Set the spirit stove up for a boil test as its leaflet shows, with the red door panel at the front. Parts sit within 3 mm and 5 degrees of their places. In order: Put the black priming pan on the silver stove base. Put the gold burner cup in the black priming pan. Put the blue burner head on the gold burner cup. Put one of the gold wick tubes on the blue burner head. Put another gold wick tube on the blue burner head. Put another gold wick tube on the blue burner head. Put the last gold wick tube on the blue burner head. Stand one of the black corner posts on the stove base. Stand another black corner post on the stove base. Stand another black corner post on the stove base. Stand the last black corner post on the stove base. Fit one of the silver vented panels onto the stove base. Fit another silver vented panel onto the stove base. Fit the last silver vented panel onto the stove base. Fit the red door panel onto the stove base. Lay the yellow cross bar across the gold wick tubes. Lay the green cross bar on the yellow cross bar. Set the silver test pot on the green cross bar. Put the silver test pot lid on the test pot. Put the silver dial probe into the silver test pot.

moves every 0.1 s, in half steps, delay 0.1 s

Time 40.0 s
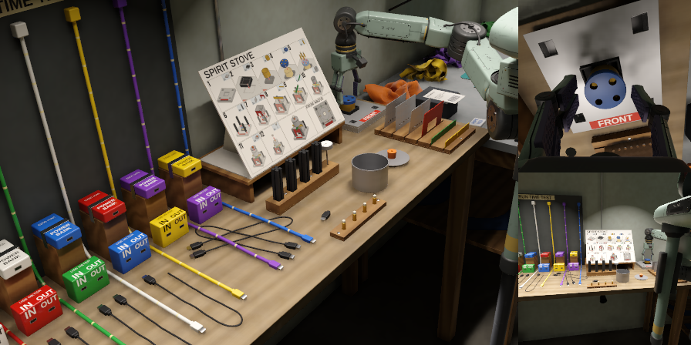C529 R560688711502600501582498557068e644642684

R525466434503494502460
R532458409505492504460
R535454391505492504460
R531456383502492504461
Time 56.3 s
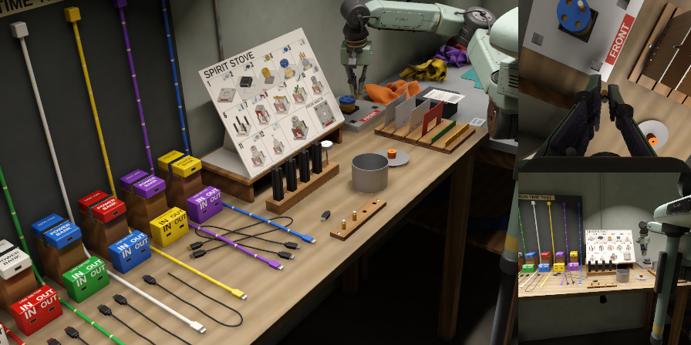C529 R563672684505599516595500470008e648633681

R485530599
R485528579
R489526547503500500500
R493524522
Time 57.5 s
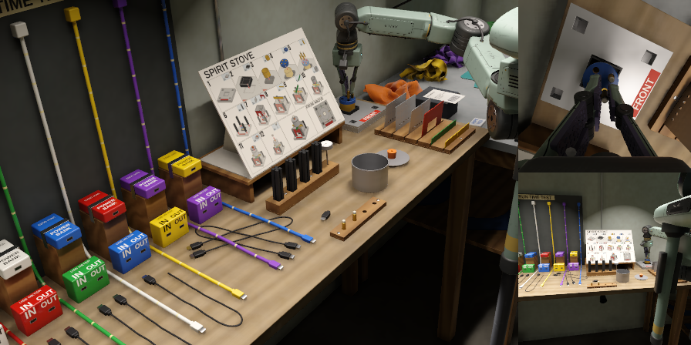C529 R561682708505598517595500470008e645639683

R498514499
R500510500
hold
hold
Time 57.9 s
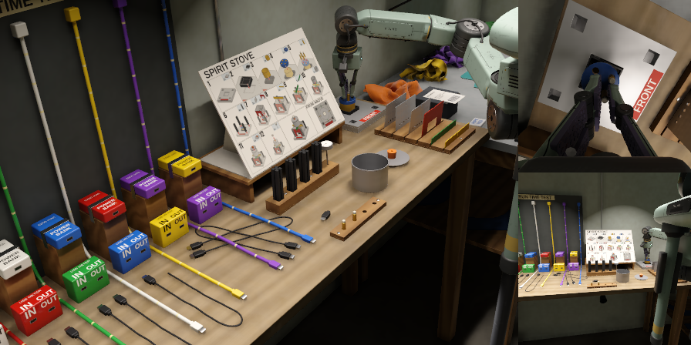C529 R561684708505598517595500470008e645640684

hold
R498506499
R498512499
R498510499
hold
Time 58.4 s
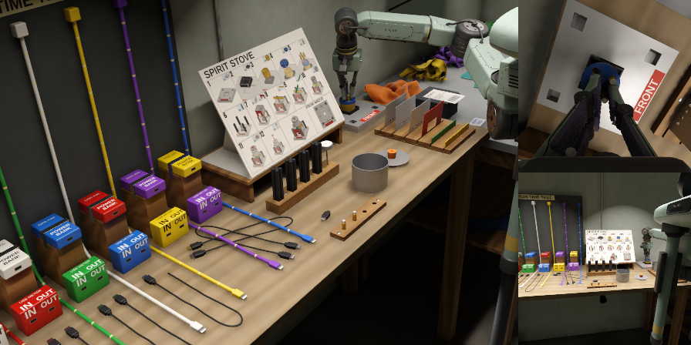C529 R560686708505598517595500470008e645641684

hold
R500500500500500500507
hold
hold
hold
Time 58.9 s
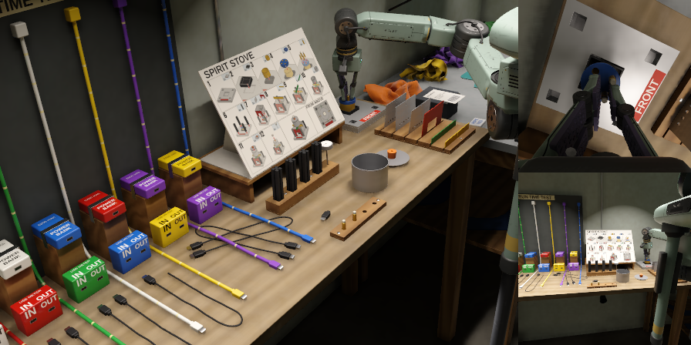C529 R560686708505598517595500470013e645641684

R500490500
R500474500
R503466490
R505470474
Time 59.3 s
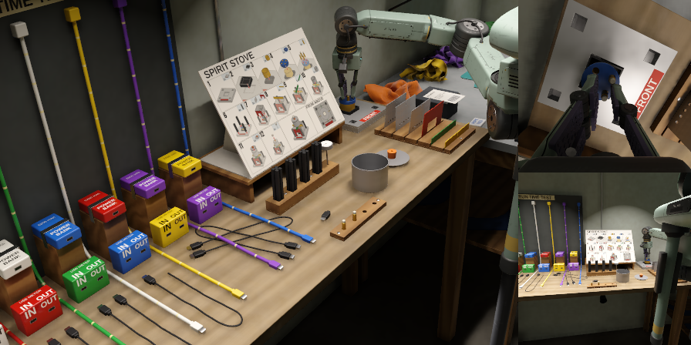C529 R560684708505598517595500470015e645640684

R510472450500500500509
R515464424500498500500
R518460403
R515458391498496499500
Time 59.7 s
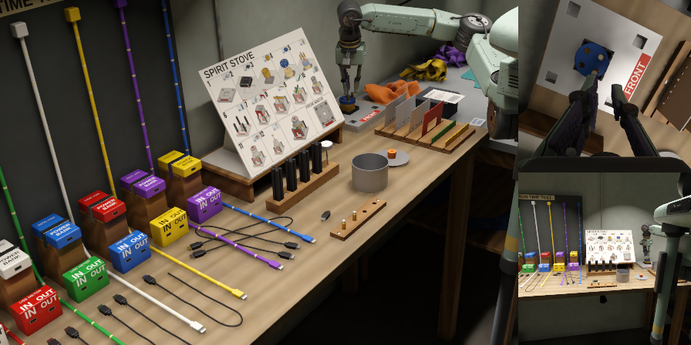C529 R562678700505598517595501470017e648636682

R511462386
R505466381498496499500
R499474379
R493480377498496499500
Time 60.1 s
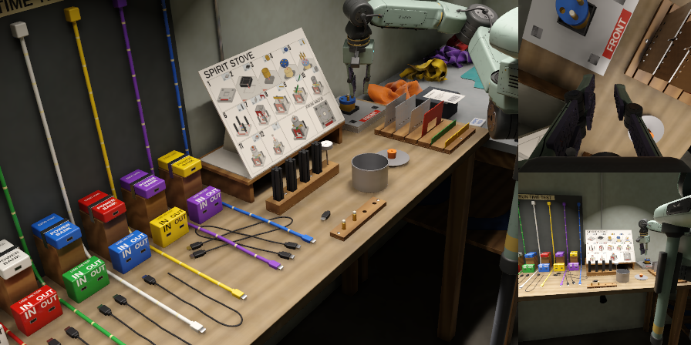C529 R564668674504598518596501473024e648629680

R483490377497496500500
R477498375497496500500
R472508378498496499500
R468516380498496499500
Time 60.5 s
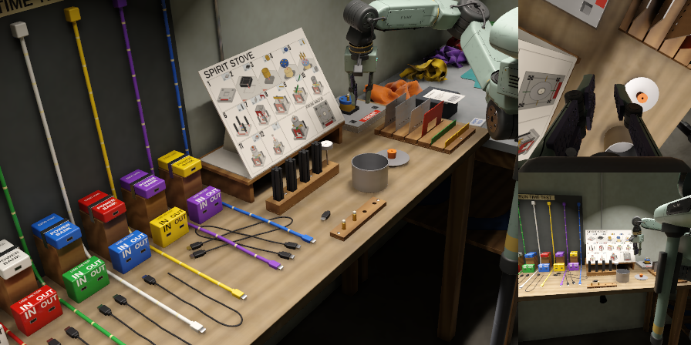C529 R561666648504598518597501475024e638623676

R466522379497496500500
R466526382e402514474
R468528383497498500500e395524470
R470532384498496499500e404510458
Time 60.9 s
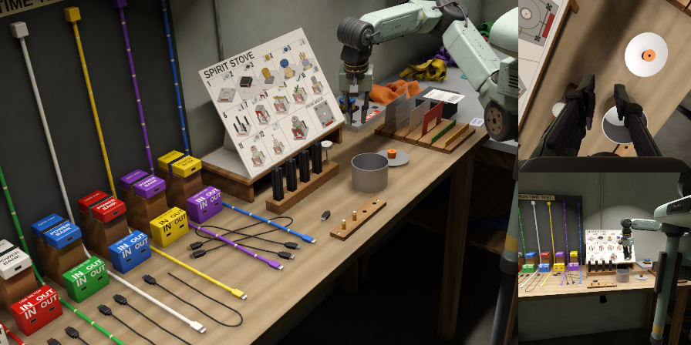C529 R554670622504598518598500478024e620621670

R474532382e407506447
R479532382499498502500e401528445
R480534380e406528439
R484536382499498502500e417514430
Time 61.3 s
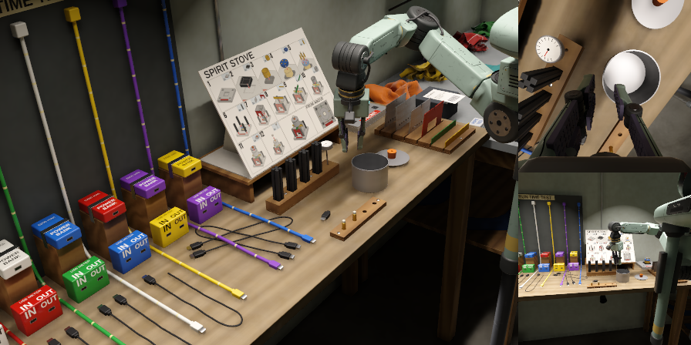C529 R548677597504598518598500480024e598624660

R487534385
R489534382
R490532390
R493526407
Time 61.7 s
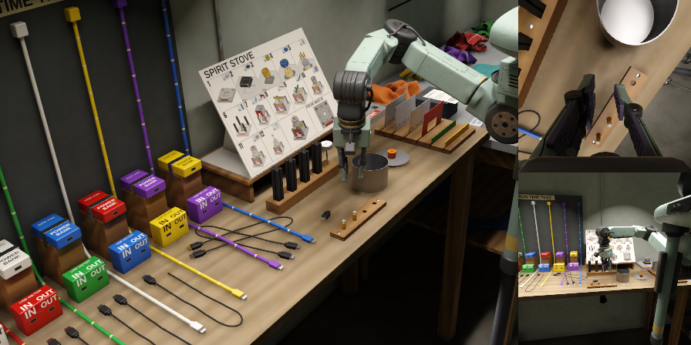C529 R545684572504598518598500481024e581626643

R496524432
R497520460
R498514483
R499508494
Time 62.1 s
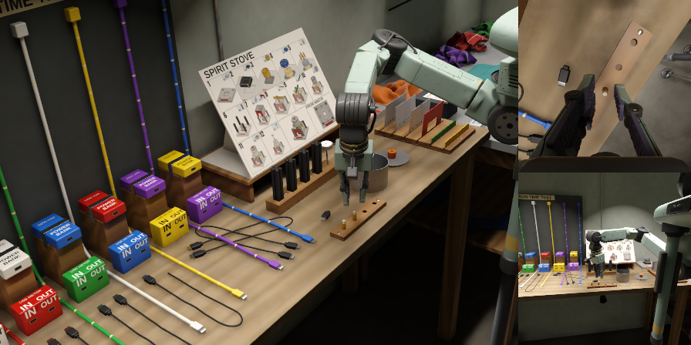C529 R544689557503598518598500481024e574628631

R500502500
hold
hold
hold
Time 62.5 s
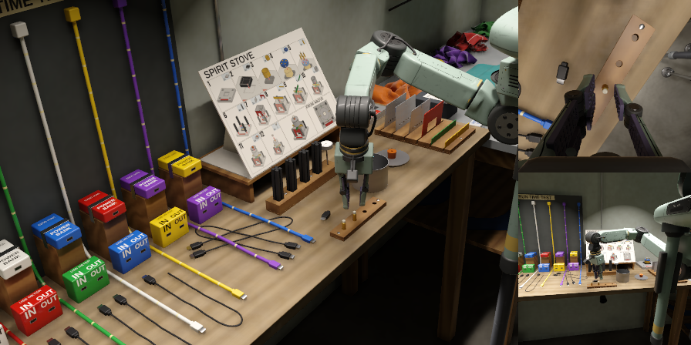C529 R544690556503598517598500481024e573629631

R500512500
R500524500
R501530498
R501526498
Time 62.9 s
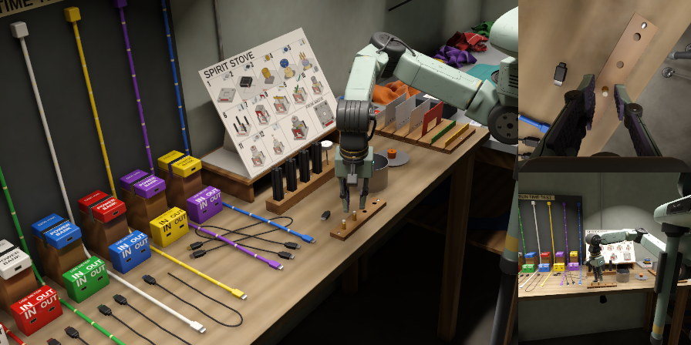C529 R544694556503598517598500480024e573630631

R501522498
R500518500500498500484
R500514500
R500508500
